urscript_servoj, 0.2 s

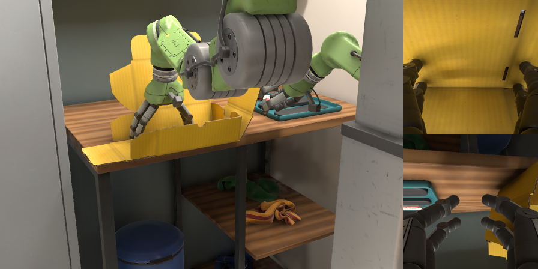R joints -6 -36 26 124 27 -73 -74, 471 -131 878, 76 18 -62, -20 98 5, 30, tips 18 -23 147, 18 23 147, -18 23 147, -18 -23 146. L joints -7 -19 78 43 35 -110 -50, 540 147 819, 19 -1 -98, 4 100 0, 126, tips 18 74 146, 18 -74 146, -18 -75 147, -18 73 147. Torso joints 667. Base. Camera -495 560 1183, 85 -43 -32, -45 -89 -1
servoj([-0.1061, -0.6305, 0.4502, 2.1607, 0.4712, -1.2790, -1.2888]) # right
rq_move(195) # right
set_thumb([0.018, -0.023, 0.147]) # right
set_index([0.018, 0.023, 0.147]) # right
set_middle([-0.018, 0.023, 0.147]) # right
set_ring([-0.018, -0.023, 0.146]) # right
servoj([-0.1168, -0.3298, 1.3605, 0.7429, 0.6061, -1.9220, -0.8698]) # left
rq_move(0) # left
set_thumb([0.018, 0.074, 0.146]) # left
set_index([0.018, -0.074, 0.146]) # left
set_middle([-0.018, -0.075, 0.147]) # left
set_ring([-0.018, 0.073, 0.147]) # left
set_torso([0.667])
set_base([0.000, 0.000, 0.0000])

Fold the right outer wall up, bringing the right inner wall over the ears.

servoj([-0.0708, -0.5665, 0.5847, 2.0786, 0.6935, -1.6075, -1.1127]) # right
set_ring([-0.018, -0.023, 0.147]) # right
servoj([-0.1174, -0.3324, 1.3466, 0.7457, 0.5965, -1.9056, -0.8826]) # left
rq_move(18) # left
set_thumb([0.019, 0.071, 0.148]) # left
set_index([0.018, -0.069, 0.148]) # left
set_middle([-0.018, -0.074, 0.147]) # left
set_base([0.000, 0.000, 0.0001])
